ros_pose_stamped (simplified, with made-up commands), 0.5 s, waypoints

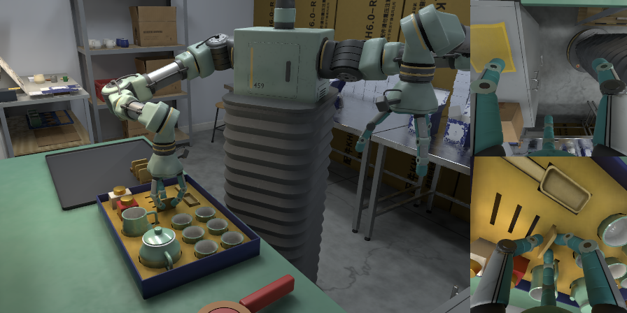R 450 -160 953, 1 -3 -100, 51 86 -2, 22, tips 0 -19 146, 16 9 146, -16 9 147. L 376 404 1180, 0 0 -100, 0 -100 0, 142, tips 0 82 147, 71 -41 147, -71 -41 147. Base. Camera 1157 428 1456, -82 -43 -38, -47 88 0
right_pose: {position: {x: 0.4498, y: -0.1601, z: 0.9533}, orientation: {x: 0.263, y: 0.965, z: -0.011, w: 0.007}}
right_gripper: {position: 0.0215}
right_thumb: {thumb_x: 0.0000, thumb_y: -0.0189, thumb_z: 0.1464}
right_index: {index_x: 0.0164, index_y: 0.0091, index_z: 0.1465}
right_middle: {middle_x: -0.0163, middle_y: 0.0089, middle_z: 0.1470}
left_pose: {position: {x: 0.3758, y: 0.4045, z: 1.1804}, orientation: {x: 1.000, y: 0.000, z: -0.001, w: 0.000}}
left_gripper: {position: 0.1421}
left_thumb: {thumb_x: 0.0000, thumb_y: 0.0820, thumb_z: 0.1466}
left_index: {index_x: 0.0711, index_y: -0.0410, index_z: 0.1465}
left_middle: {middle_x: -0.0711, middle_y: -0.0410, middle_z: 0.1465}
base: {forward: 0.0000, left: 0.0000, turn_left: 0.000}

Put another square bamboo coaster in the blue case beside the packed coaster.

right_pose: {position: {x: 0.4042, y: -0.2247, z: 1.0030}, orientation: {x: 0.267, y: 0.964, z: -0.010, w: 0.008}}
right_gripper: {position: 0.0214}
right_thumb: {thumb_x: 0.0000, thumb_y: -0.0192, thumb_z: 0.1461}
right_index: {index_x: 0.0165, index_y: 0.0095, index_z: 0.1456}
right_middle: {middle_x: -0.0161, middle_y: 0.0089, middle_z: 0.1470}
left_pose: {position: {x: 0.3759, y: 0.4047, z: 1.1803}, orientation: {x: 1.000, y: 0.001, z: -0.001, w: -0.001}}
base: {forward: 0.0006, left: 0.0001, turn_left: 0.000}
